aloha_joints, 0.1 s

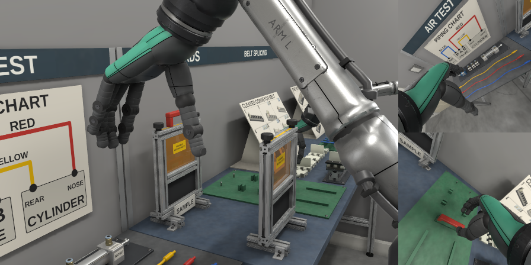R joints 124 84 -128 119 62 -53 46, 475 -344 113, -1 0 -100, 100 -4 -1, 40, tips 15 19 124, 23 74 125, 6 75 125, -10 40 66, -22 40 60. L joints 12 78 39 109 83 -102 12, 380 459 359, 0 0 -100, -100 0 0, 96, tips 15 12 123, 21 -106 124, 4 -106 125, -13 -107 122, -28 -104 102. Torso joints 294. Base. Camera 105 806 465, 51 -83 -21, -85 -52 -2
[0.209, 1.356, 0.687, 1.908, 1.447, -1.787, 0.202, 1.00, 0.015, 0.012, 0.123, 0.021, -0.106, 0.124, 0.004, -0.106, 0.125, -0.013, -0.107, 0.122, -0.028, -0.104, 0.102, 2.164, 1.474, -2.232, 2.076, 1.087, -0.932, 0.806, 0.42, 0.015, 0.019, 0.124, 0.023, 0.074, 0.125, 0.006, 0.075, 0.125, -0.010, 0.040, 0.066, -0.022, 0.040, 0.060, 0.294, 0.000, 0.000, 0.000]

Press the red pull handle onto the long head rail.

[0.209, 1.356, 0.687, 1.908, 1.447, -1.788, 0.201, 1.00, 0.015, 0.012, 0.123, 0.021, -0.106, 0.124, 0.004, -0.106, 0.125, -0.013, -0.107, 0.122, -0.028, -0.104, 0.102, 2.119, 1.468, -2.249, 2.056, 1.072, -0.858, 0.768, 0.42, 0.015, 0.019, 0.124, 0.024, 0.074, 0.125, 0.006, 0.075, 0.126, -0.010, 0.040, 0.065, -0.022, 0.040, 0.060, 0.294, 0.000, 0.000, 0.000]
